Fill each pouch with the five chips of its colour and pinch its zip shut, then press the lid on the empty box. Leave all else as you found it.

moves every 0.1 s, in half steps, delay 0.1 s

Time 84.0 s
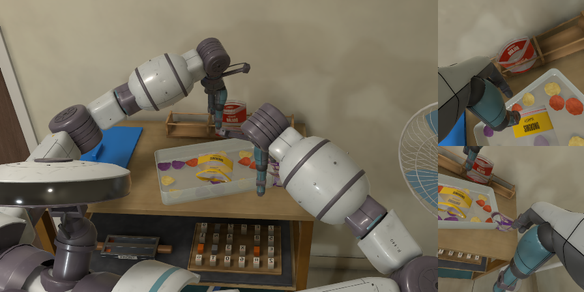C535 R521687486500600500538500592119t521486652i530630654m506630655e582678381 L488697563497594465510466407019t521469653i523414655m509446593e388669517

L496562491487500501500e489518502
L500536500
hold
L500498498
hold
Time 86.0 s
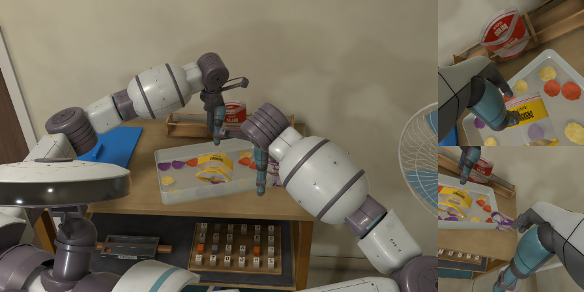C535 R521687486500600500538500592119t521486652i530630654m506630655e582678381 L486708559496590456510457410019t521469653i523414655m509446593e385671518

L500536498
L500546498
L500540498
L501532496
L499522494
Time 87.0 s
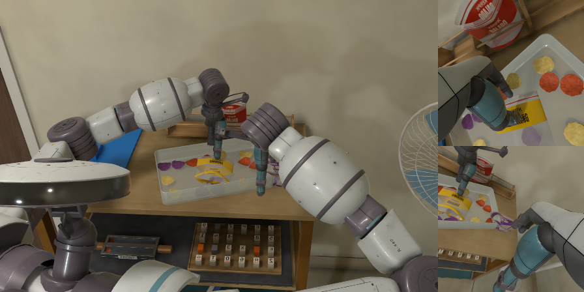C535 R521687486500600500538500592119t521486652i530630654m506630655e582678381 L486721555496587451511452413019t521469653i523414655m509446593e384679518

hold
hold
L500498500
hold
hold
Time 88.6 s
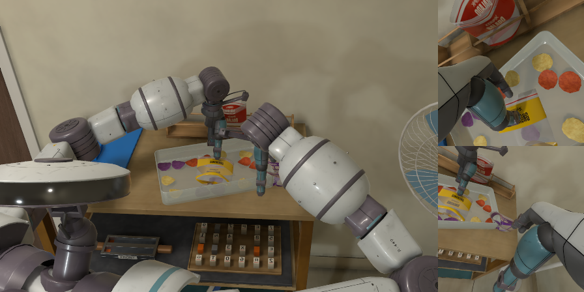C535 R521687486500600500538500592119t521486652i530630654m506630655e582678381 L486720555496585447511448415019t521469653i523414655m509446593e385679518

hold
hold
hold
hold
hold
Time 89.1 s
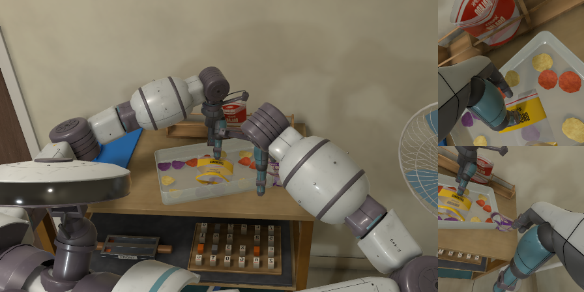C535 R521687486500600500538500592119t521486652i530630654m506630655e582678381 L486720555496585447511448415019t521469653i523414655m509446593e385679518

hold
hold
hold
hold
hold
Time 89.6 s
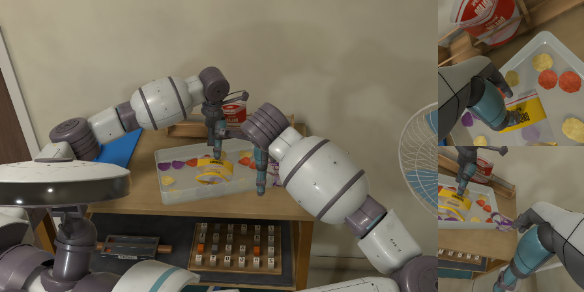C535 R521687486500600500538500592119t521486652i530630654m506630655e582678381 L486720555496585447511448415019t521469653i523414655m509446593e385679518

hold
hold
hold
hold
hold
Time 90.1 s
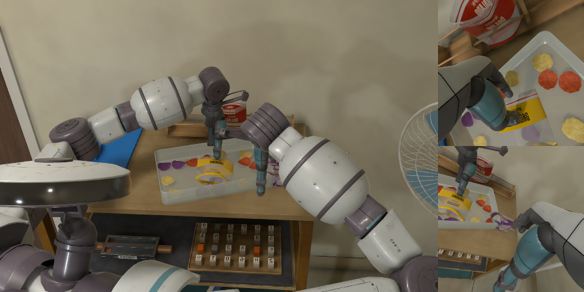C535 R521687486500600500538500592119t521486652i530630654m506630655e582678381 L486720555496585447511448415019t521469653i523414655m509446593e385679518

hold
hold
hold
hold
hold
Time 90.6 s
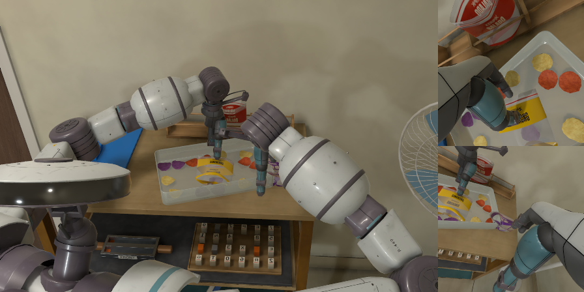C535 R521687486500600500538500592119t521486652i530630654m506630655e582678381 L486720555496585447511448415019t521469653i523414655m509446593e385679518

hold
hold
hold
hold
hold
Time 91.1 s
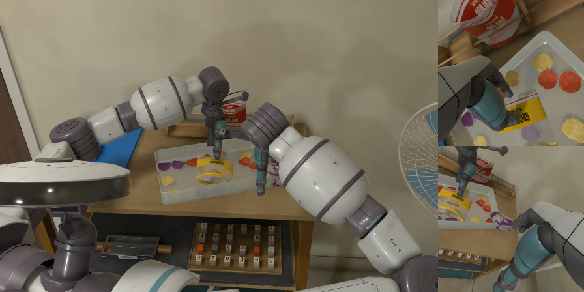C535 R521687486500600500538500592119t521486652i530630654m506630655e582678381 L486720555496585447511448415019t521469653i523414655m509446593e385679518

hold
hold
hold
hold
hold
hold
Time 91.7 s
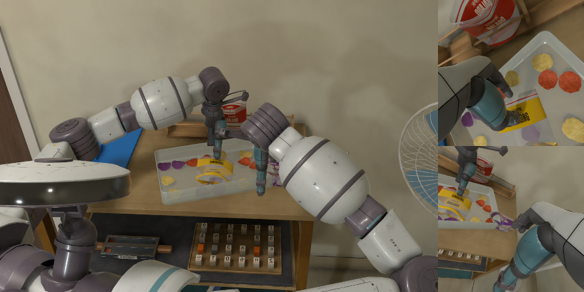C535 R521687486500600500538500592119t521486652i530630654m506630655e582678381 L486720555496585447511448415019t521469653i523414655m509446593e385679518

hold
hold
hold
hold
hold
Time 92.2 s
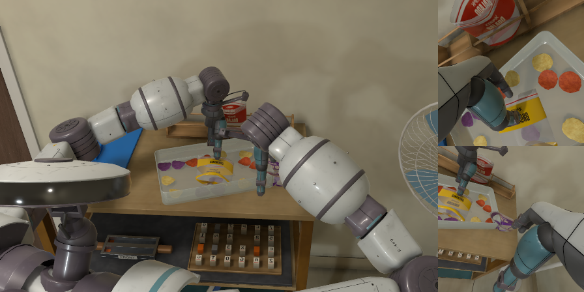C535 R521687486500600500538500592119t521486652i530630654m506630655e582678381 L486720555496585447511448415019t521469653i523414655m509446593e385679518

hold
hold
hold
hold
hold
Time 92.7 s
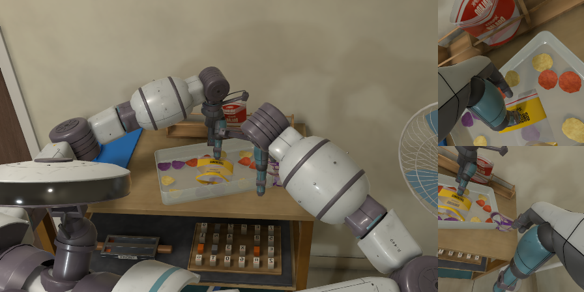C535 R521687486500600500538500592119t521486652i530630654m506630655e582678381 L486720555496585447511448415019t521469653i523414655m509446593e385679518

hold
hold
hold
hold
hold
hold
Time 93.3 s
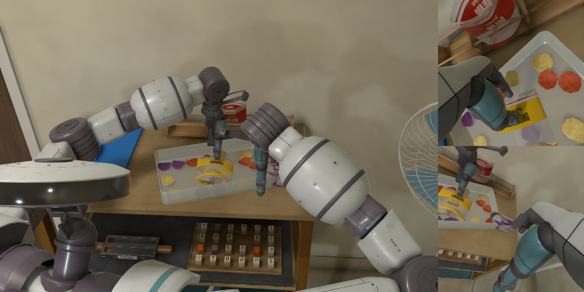C535 R521687486500600500538500592119t521486652i530630654m506630655e582678381 L486720555496585447511448415019t521469653i523414655m509446593e385679518

hold
hold
hold
hold
hold
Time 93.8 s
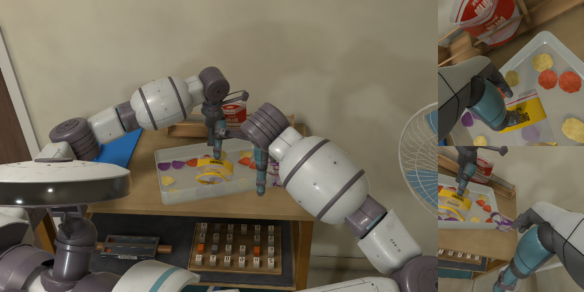C535 R521687486500600500538500592119t521486652i530630654m506630655e582678381 L486720555496585447511448415019t521469653i523414655m509446593e385679518

hold
hold
hold
hold
hold
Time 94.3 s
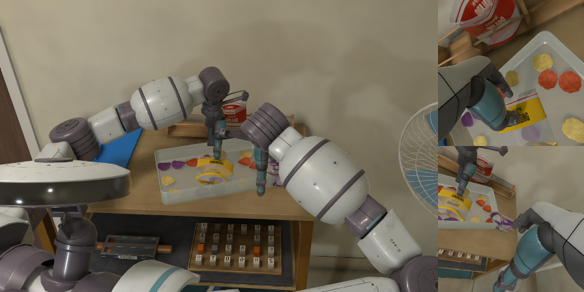C535 R521687486500600500538500592119t521486652i530630654m506630655e582678381 L486720555496585447511448415019t521469653i523414655m509446593e385679518

hold
hold
hold
hold
hold
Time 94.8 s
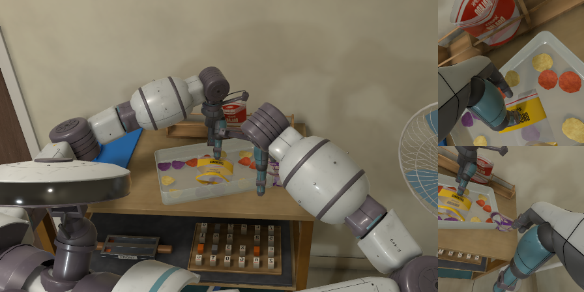C535 R521687486500600500538500592119t521486652i530630654m506630655e582678381 L486720555496585447511448415019t521469653i523414655m509446593e385679518

hold
hold
hold
hold
hold
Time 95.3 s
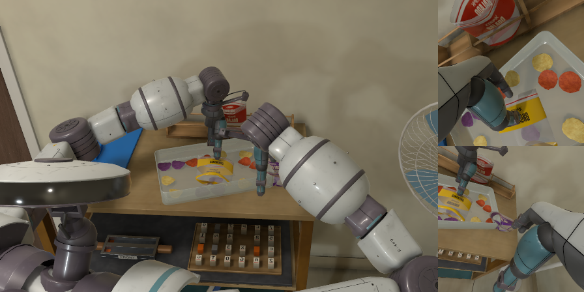C535 R521687486500600500538500592119t521486652i530630654m506630655e582678381 L486720555496585447511448415019t521469653i523414655m509446593e385679518

hold
hold
hold
hold
hold
hold
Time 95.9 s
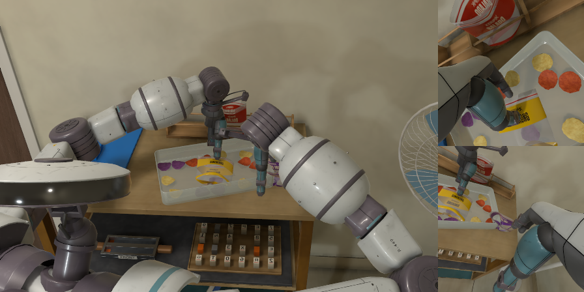C535 R521687486500600500538500592119t521486652i530630654m506630655e582678381 L486720555496585447511448415019t521469653i523414655m509446593e385679518

hold
hold
hold
hold
hold
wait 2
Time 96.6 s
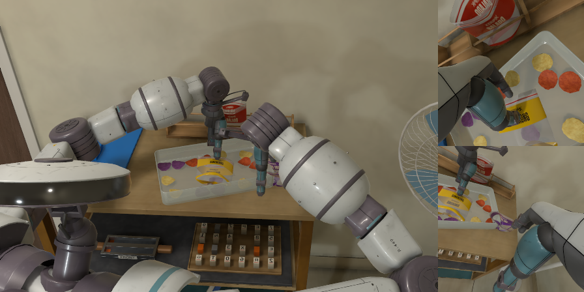C535 R521687486500600500538500592119t521486652i530630654m506630655e582678381 L486720555496585447511448415019t521469653i523414655m509446593e385679518

hold
hold
hold
hold
hold
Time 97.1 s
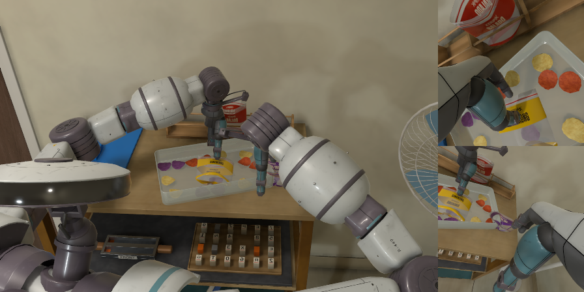C535 R521687486500600500538500592119t521486652i530630654m506630655e582678381 L486720555496585447511448415019t521469653i523414655m509446593e385679518

hold
hold
hold
hold
hold
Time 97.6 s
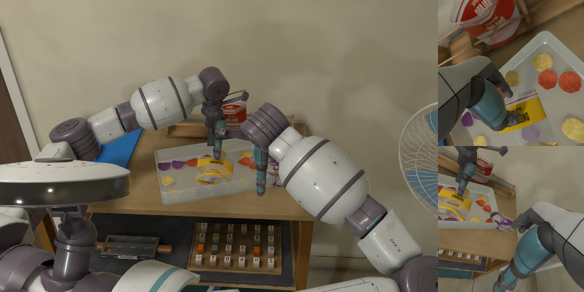C535 R521687486500600500538500592119t521486652i530630654m506630655e582678381 L486720555496585447511448415019t521469653i523414655m509446593e385679518

hold
hold
hold
hold
hold
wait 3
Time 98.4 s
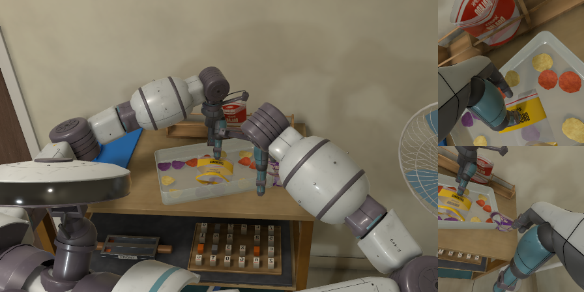C535 R521687486500600500538500592119t521486652i530630654m506630655e582678381 L486720555496585447511448415019t521469653i523414655m509446593e385679518

hold
hold
hold
hold
hold
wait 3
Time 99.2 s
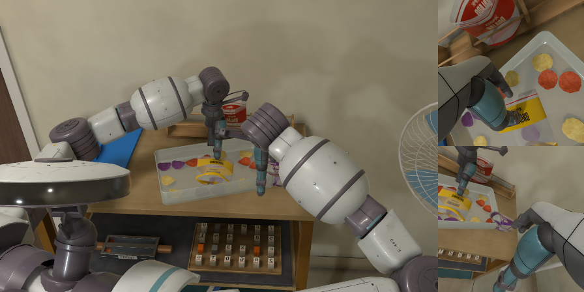C535 R521687486500600500538500592119t521486652i530630654m506630655e582678381 L486720555496585447511448415019t521469653i523414655m509446593e385679518

hold
hold
hold
hold
hold
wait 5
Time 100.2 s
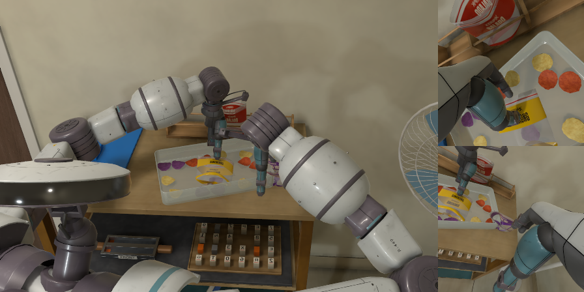C535 R521687486500600500538500592119t521486652i530630654m506630655e582678381 L486720555496585447511448415019t521469653i523414655m509446593e385679518

hold
hold
hold
hold
hold
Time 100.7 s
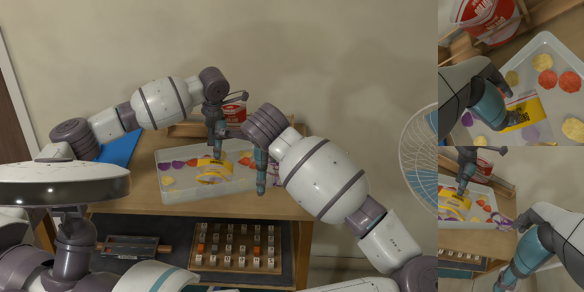C535 R521687486500600500538500592119t521486652i530630654m506630655e582678381 L486720555496585447511448415019t521469653i523414655m509446593e385679518

hold
hold
hold
hold
hold
hold
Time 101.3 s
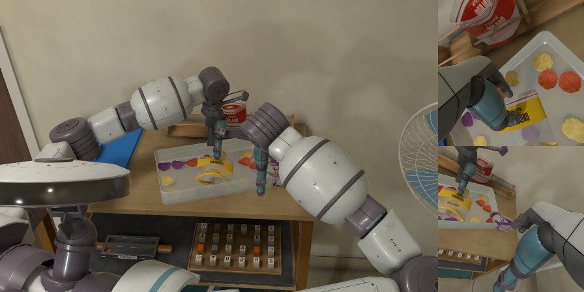C535 R521687486500600500538500592119t521486652i530630654m506630655e582678381 L486720555496585447511448415019t521469653i523414655m509446593e385679518

hold
hold
hold
hold
hold
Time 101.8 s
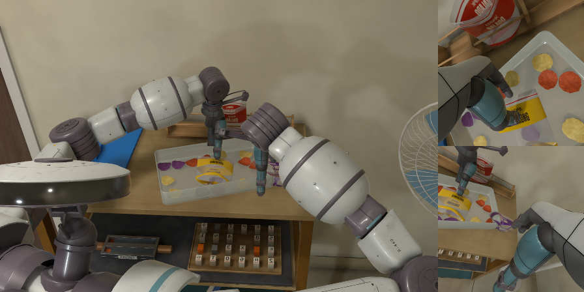C535 R521687486500600500538500592119t521486652i530630654m506630655e582678381 L486720555496585447511448415019t521469653i523414655m509446593e385679518

hold
hold
hold
hold
hold
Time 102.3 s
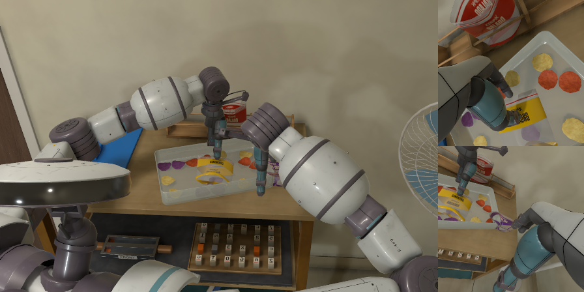C535 R521687486500600500538500592119t521486652i530630654m506630655e582678381 L486720555496585447511448415019t521469653i523414655m509446593e385679518

hold
hold
hold
hold
hold
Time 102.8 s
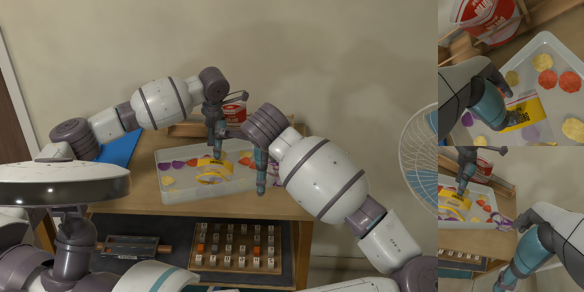C535 R521687486500600500538500592119t521486652i530630654m506630655e582678381 L486720555496585447511448415019t521469653i523414655m509446593e385679518

hold
hold
hold
hold
hold
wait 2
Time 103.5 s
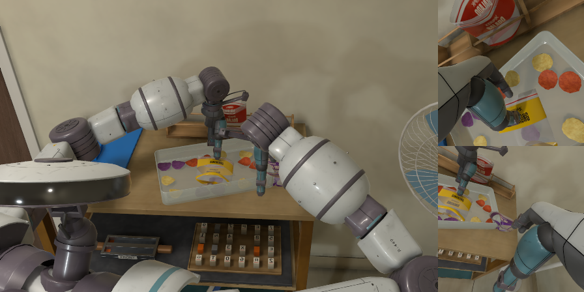C535 R521687486500600500538500592119t521486652i530630654m506630655e582678381 L486720555496585447511448415019t521469653i523414655m509446593e385679518

hold
hold
hold
hold
hold
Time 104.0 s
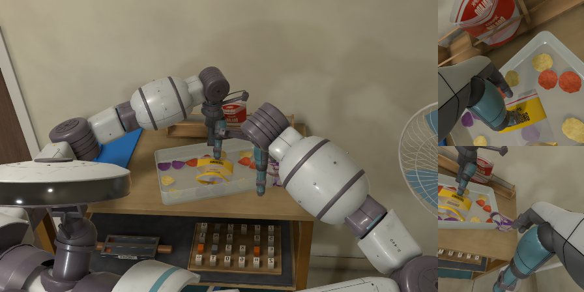C535 R521687486500600500538500592119t521486652i530630654m506630655e582678381 L486720555496585447511448415019t521469653i523414655m509446593e385679518

hold
hold
hold
hold
hold
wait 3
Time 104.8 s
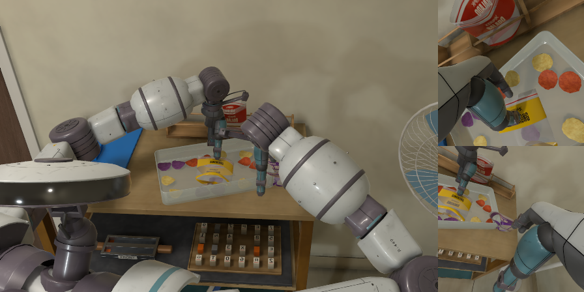C535 R521687486500600500538500592119t521486652i530630654m506630655e582678381 L486720555496585447511448415019t521469653i523414655m509446593e385679518

hold
hold
hold
hold
hold
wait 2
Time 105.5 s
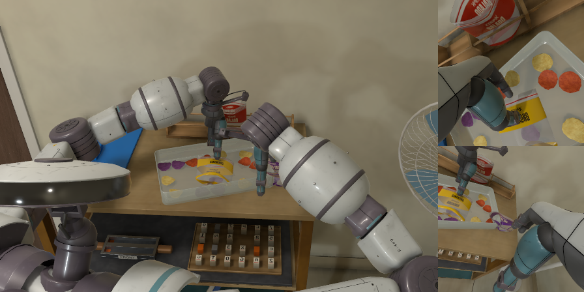C535 R521687486500600500538500592119t521486652i530630654m506630655e582678381 L486720555496585447511448415019t521469653i523414655m509446593e385679518

hold
hold
hold
L496502501506504499500
L494506501513508499500
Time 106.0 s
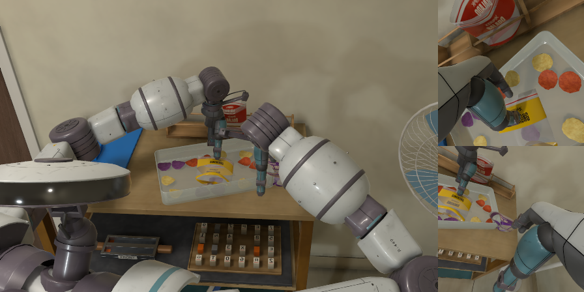C535 R521687486500600500538500592119t521486652i530630654m506630655e582678381 L486720555496585447511448415019t521469653i523414655m509446593e385679518

L496510499e483494502
L499512498e492498500
L498508493494500501500
L499504487487500501500
L499498487481500502500e511492498
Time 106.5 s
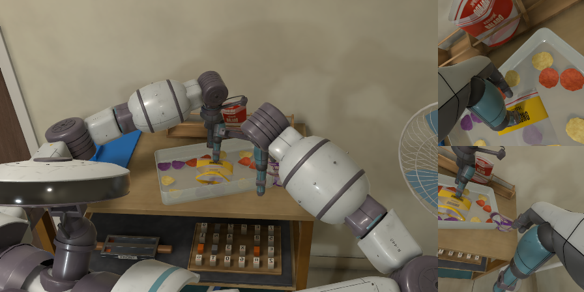C535 R521687486500600500538500592119t521486652i530630654m506630655e582678381 L485723554494587451507451413019t521469653i523414655m509446593e383679518

L498496489479500503500e513478499
Le508480500
L500498498496500501500
hold
hold
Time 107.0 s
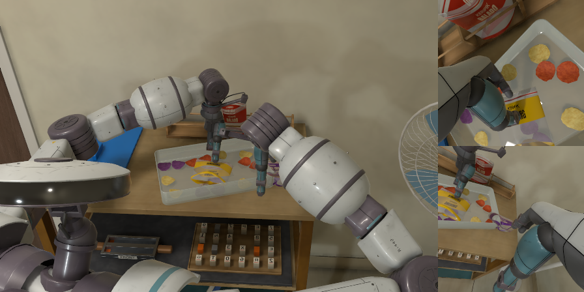C535 R521687486500600500538500592119t521486652i530630654m506630655e582678381 L485722551493580440508441420019t521469653i523414655m509446593e385676518

hold
hold
hold
hold
hold
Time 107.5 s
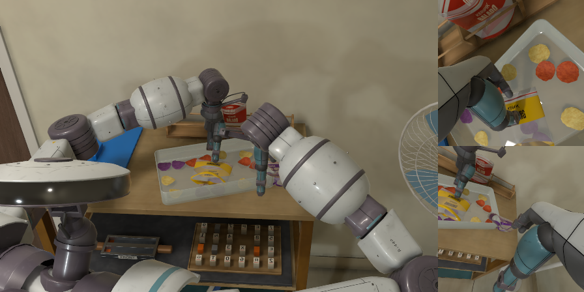C535 R521687486500600500538500592119t521486652i530630654m506630655e582678381 L485722551493580440508441420019t521469653i523414655m509446593e385676518

hold
hold
hold
hold
hold
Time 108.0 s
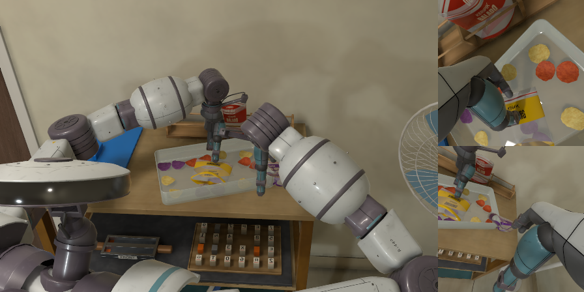C535 R521687486500600500538500592119t521486652i530630654m506630655e582678381 L485722551493580440508441420019t521469653i523414655m509446593e385676518

hold
hold
hold
hold
hold
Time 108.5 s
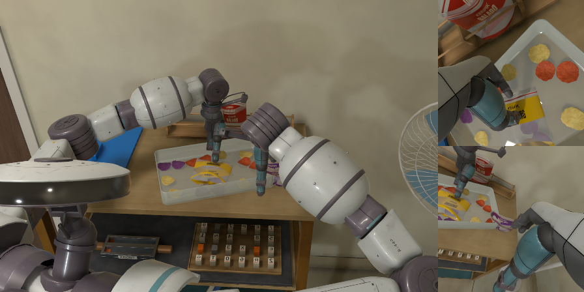C535 R521687486500600500538500592119t521486652i530630654m506630655e582678381 L485722551493580440508441420019t521469653i523414655m509446593e385676518

hold
hold
hold
hold
hold
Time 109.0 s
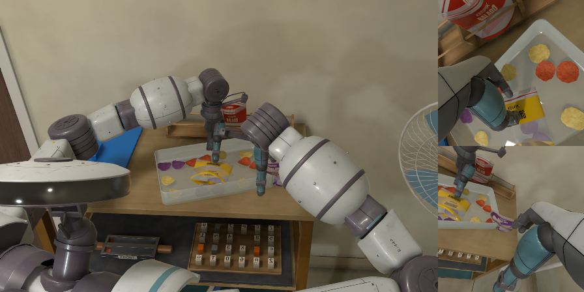C535 R521687486500600500538500592119t521486652i530630654m506630655e582678381 L485722551493580440508441420019t521469653i523414655m509446593e385676518

hold
hold
hold
hold
hold
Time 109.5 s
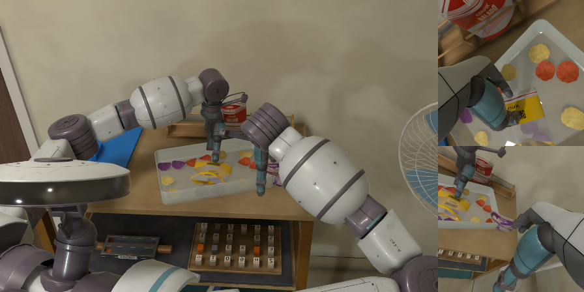C535 R521687486500600500538500592119t521486652i530630654m506630655e582678381 L485722551493580440508441420019t521469653i523414655m509446593e385676518

hold
hold
hold
hold
hold
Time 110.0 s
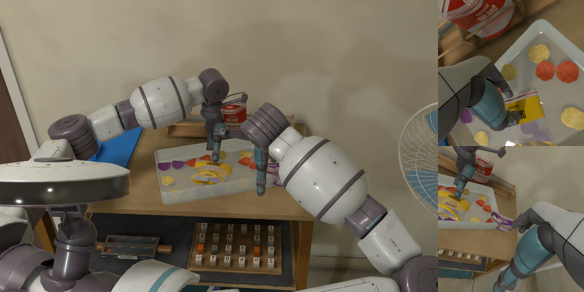C535 R521687486500600500538500592119t521486652i530630654m506630655e582678381 L485722551493580440508441420019t521469653i523414655m509446593e385676518

hold
hold
hold
hold
hold
hold
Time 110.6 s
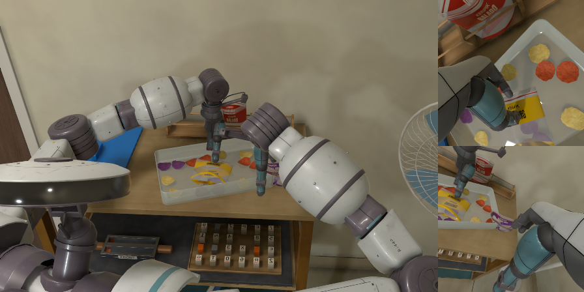C535 R521687486500600500538500592119t521486652i530630654m506630655e582678381 L485722551493580440508441420019t521469653i523414655m509446593e385676518

hold
hold
L501492504504500499500
L502484511506500499500
L503484515509500498500
L504488517513500499500
